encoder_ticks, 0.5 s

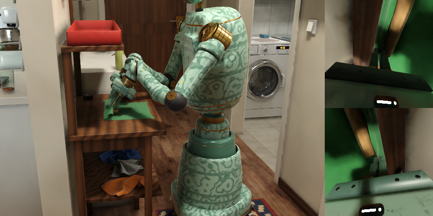R joints 28 -2 -33 110 130 118 80, 520 -61 832, 56 1 -83, 83 -1 56, 4. L joints 46 20 -55 111 52 -117 7, 523 81 831, 56 0 -83, -83 0 -56, 7. Torso joints 271. Base. Camera 572 1622 1324, -17 -93 -31, -98 18 0
2363,2021,1676,3295,3524,3396,2961,4,2570,2271,1418,3310,2634,716,2133,7,271,0,0,2048

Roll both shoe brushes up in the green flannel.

2395,2029,1668,3281,3520,3475,2931,12,2577,2256,1442,3296,2703,670,2140,10,270,0,0,2048
